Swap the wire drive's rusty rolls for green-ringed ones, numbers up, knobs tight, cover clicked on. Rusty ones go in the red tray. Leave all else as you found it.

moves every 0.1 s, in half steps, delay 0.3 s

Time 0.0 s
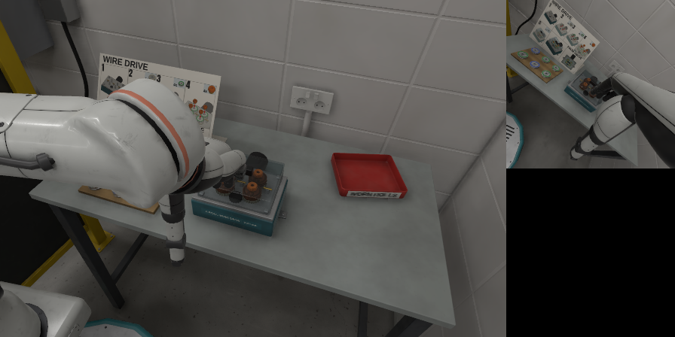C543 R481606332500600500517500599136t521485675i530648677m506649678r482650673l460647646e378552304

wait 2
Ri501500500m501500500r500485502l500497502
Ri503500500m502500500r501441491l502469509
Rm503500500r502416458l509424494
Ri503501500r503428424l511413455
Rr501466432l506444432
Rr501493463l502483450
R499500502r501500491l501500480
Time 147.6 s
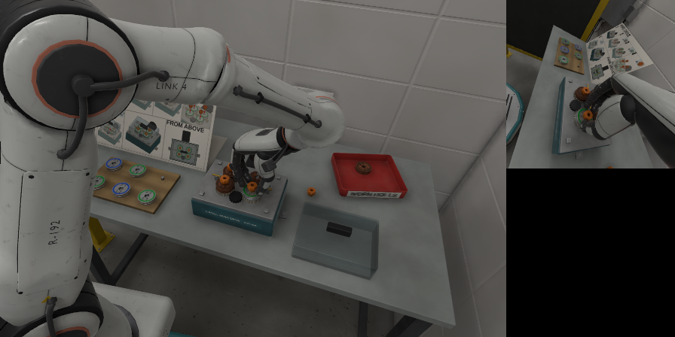C543 R507646388500600501428500570029t521541677i534591678m509592678r486557594l470555585e462533314

Rt500506500i500495500
Rt500502500i500495500m500494500
Rt500500499i500495500m500499499
Ri500495500
Rt500504499i500499500m500497499
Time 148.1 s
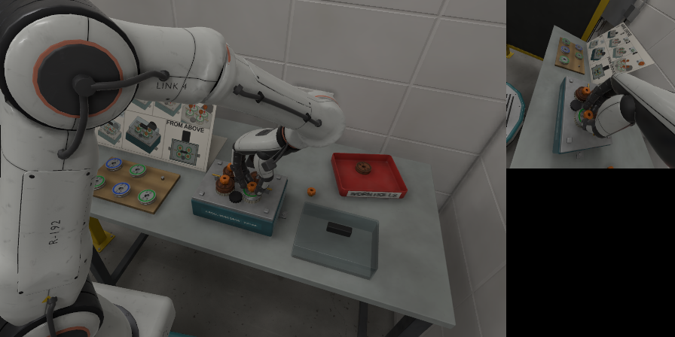C543 R507646388500600500428500569021t521545677i534587678m509588679r486557594l470555585e462533314

Rt501515497i499496498m500492498r500500498l500501498
Rt502523494i498492497m500488496r500500496l501500496
Ri498491497r500500496l501501496
R498498499500510500500i498491497m499488495r500500496l501501496
R497498500500550500500r500500496l501501496
R497498500500588500500r500500496
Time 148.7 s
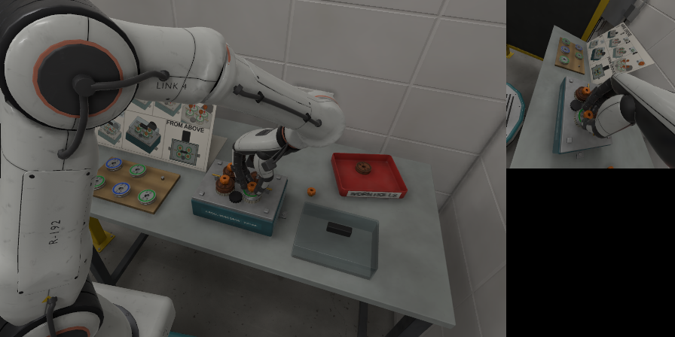C543 R507646388500600500428500569017t522546677i534584678m509586679r486557592l470556583e462533314

R498498499501598498500t502523493i498491497m500488495r500501496l500501497
R498498499501590496500t502526491i498489496m500487494r500501496l500501497
R498498499501578496500t502528490i498488496m499485494r499501496l500501497
R498498499501566496500r499501496l500501497
R500498500501558496500l500501497
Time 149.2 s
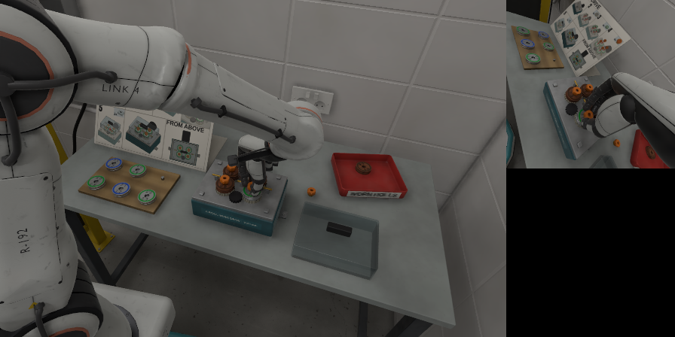C543 R506646388499600499474500597016t522547677i534583678m509585678r486557586l470557577e451528306

R501498498500548497500m500485493r500502498l500501498
R501498498500538497500
R501498498500532497500
R500498497500530497500i497488495r499502499
R501498498498526499500
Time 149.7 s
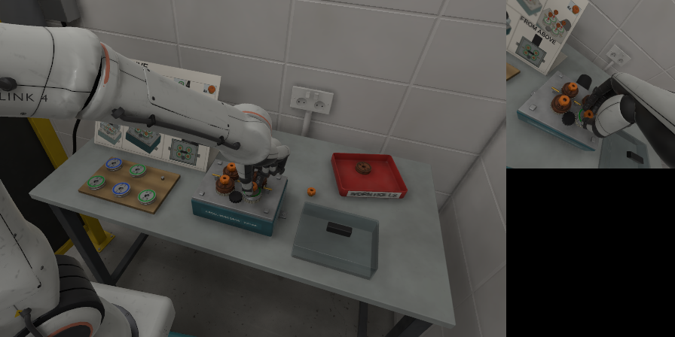C543 R506646388499600500535501594015t522548676i534583678m508586679r486558581l469559573e437526296

R501498498498524499500
R501498498498524499500
R501498498500524500500
R501498498500522500500
R500498497500524500500
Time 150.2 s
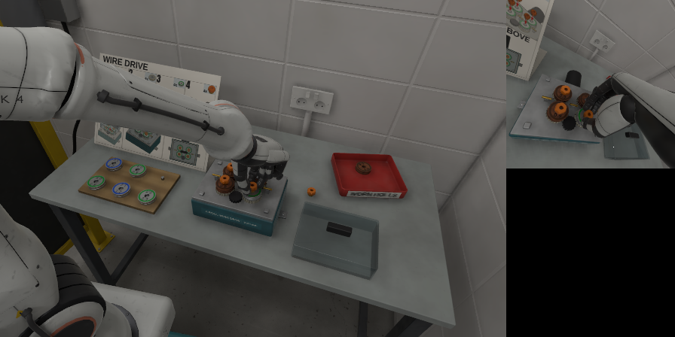C543 R506646388500600500558500582016t522548677i534583678m509586678r486561580l469559572e434526293

R500498497498528499500
R501498498498532499500
R503498497498538499500
R503498497500544500500
R503498497500558500500
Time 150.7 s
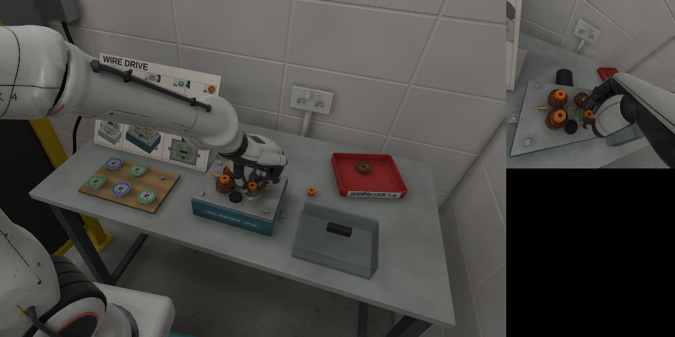C543 R506646388500600500577500564016t522548676i534583678m509586678r485561580l469559572e434526293

R503498497498572499500
R501498498497584500500
R503498497497592500500
R503498497497596500500
R501498496497590500500
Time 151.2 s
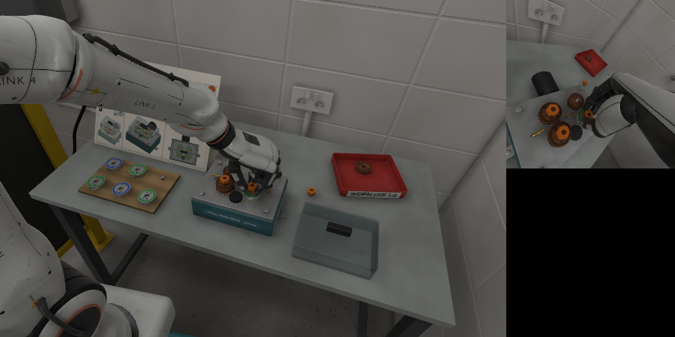C543 R506646389500600501598500519016t522547677i534583678m509586678r485561580l469559572e437526298

R501498496496580502500
R499498494497572503500
R499498494499570502500
R499498494499570502500
R498498493497570503500
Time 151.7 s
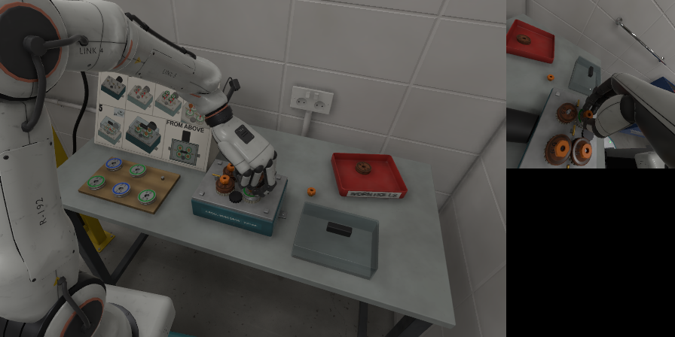C543 R507646389501600501580500440016t521547677i534583677m509585678r485561580l469559572e445531320

R497498495499570504500
R497498495500570503500
R495498493500570503500t508528490
R494498495500570503500
R494498495500570503500t512529490i498491497
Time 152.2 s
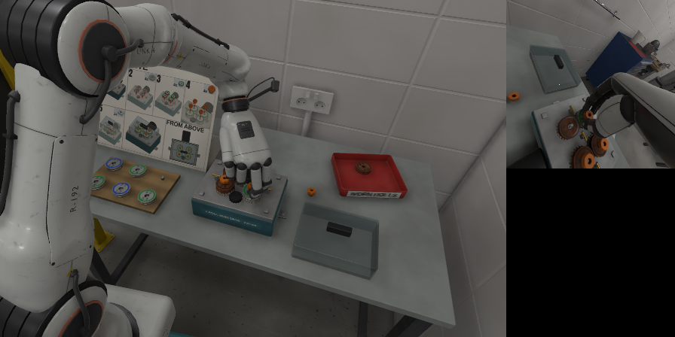C543 R507646389501600500526500403016t518547676i534582677m509586678r485561580l469559572e454538335

R493498496502570504500
R494498498502572504500
R495498496503568503500t515529490
R494498498503552503500
R494498498503534503500t519529491m499484493
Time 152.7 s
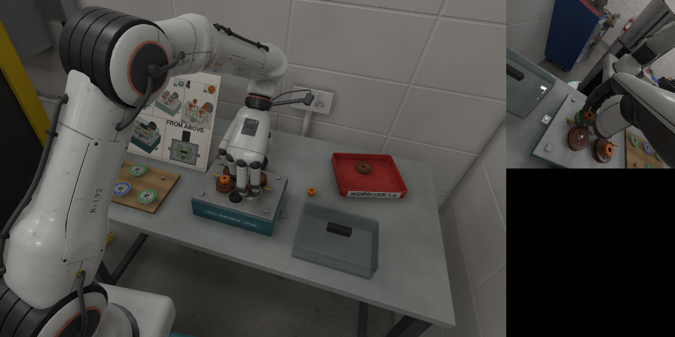C543 R507646388502600499462500408015t514547676i534580677m509586678r485561580l469559572e463544340

R493498499502526504500
R498498499500496500500
hold
hold
hold
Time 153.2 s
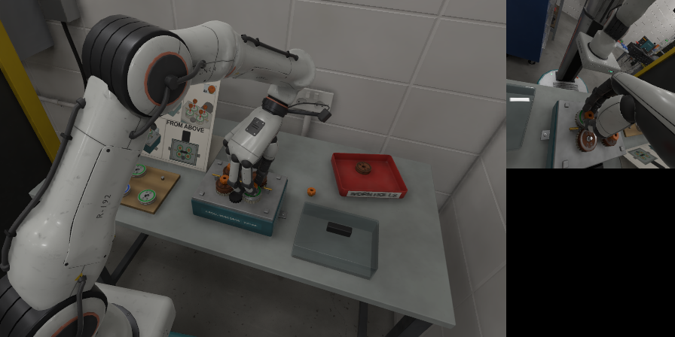C543 R508646388501600499427500432015t516547676i534579677m510587679r485561580l469559572e469546339

Rt515529490m498482492
Rt511521494i498495498m499487495
Rt503506499i499498500m500496499
R497496497t500499500i500501500m501501500
Rt500499500i500501500m500501500
R497492500t501499500i500502500m500502500
R497474500500500500500t501499500i500503500m500502500
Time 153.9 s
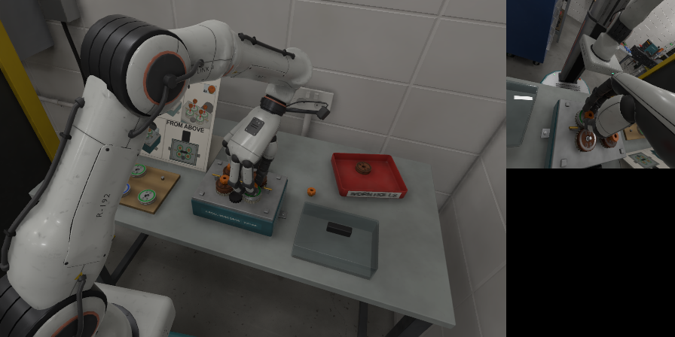C543 R508646388502600499432500427016t517546677i534580677m509587679r485561580l469559572e468546339

R499460502500488500500t502495499i500508500m500506499r500499502l500499502
R501466508500450500500t503490499i500515500m500510499l500498505
R502482517499414502500t503486500i500519501m500514499r500497509l500498504
R502492523497398500500i500515501r500498506l501498507
R505496522497392500500t501493501r500499504l501500505
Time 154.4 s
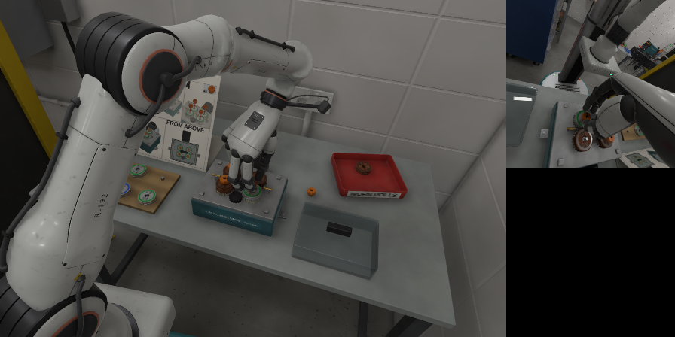C543 R508641388502600499434500425023t517543677i534584677m509591679r486560580l469559573e467545338

R503498521497392500500r500500503l501500504
R503498521498392499500t501499500r500500503l501500502
R503498521498392499500m499499500l500500502
R503498521498390499500r500500503l500500502
R503498521500392500500r500500503l500500502
